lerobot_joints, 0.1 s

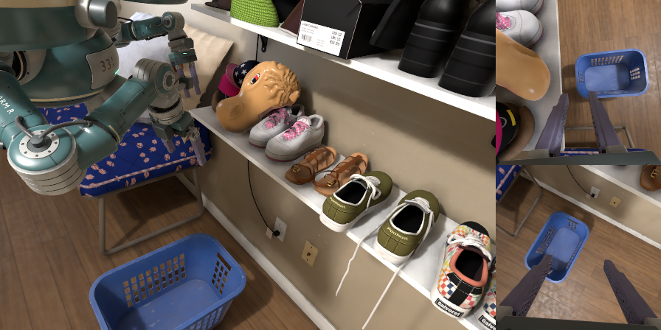R joints 64 38 -60 119 -105 86 5, 329 -47 1015, 16 38 -91, 93 -37 1, 80. L joints -47 60 62 131 -93 87 -29, 244 344 1012, 35 -20 -91, -69 -72 -11, 31. Torso joints 604. Camera 498 -675 1421, -3 84 -55, 99 11 12
{"right_j1.pos": 64.5, "right_j2.pos": 37.6, "right_j3.pos": -60.2, "right_j4.pos": 118.7, "right_j5.pos": -104.6, "right_j6.pos": 86.4, "right_j7.pos": 4.7, "right_grip.pos": 100, "left_j1.pos": -47.3, "left_j2.pos": 60.0, "left_j3.pos": 61.6, "left_j4.pos": 131.3, "left_j5.pos": -93.1, "left_j6.pos": 87.2, "left_j7.pos": -29.5, "left_grip.pos": 38, "t1.pos": 604.2}

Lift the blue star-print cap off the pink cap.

{"right_j1.pos": 64.4, "right_j2.pos": 37.6, "right_j3.pos": -60.2, "right_j4.pos": 118.7, "right_j5.pos": -104.7, "right_j6.pos": 86.4, "right_j7.pos": 4.7, "right_grip.pos": 100, "left_j1.pos": -46.5, "left_j2.pos": 56.4, "left_j3.pos": 61.9, "left_j4.pos": 130.3, "left_j5.pos": -93.9, "left_j6.pos": 85.4, "left_j7.pos": -24.9, "left_grip.pos": 36, "t1.pos": 604.2}
